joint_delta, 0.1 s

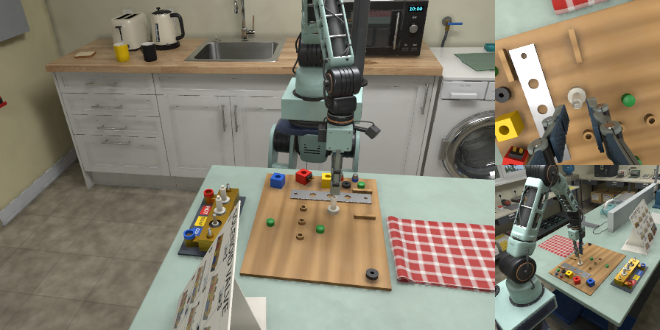R joints -2 29 15 112 -12 40 -70, 468 112 104, 1 0 -100, 100 7 1, 28. Torso joints 418. Base. Camera 1386 148 709, -82 -25 -51, -26 96 -5

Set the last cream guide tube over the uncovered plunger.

R498510497503496487503500 B500500500
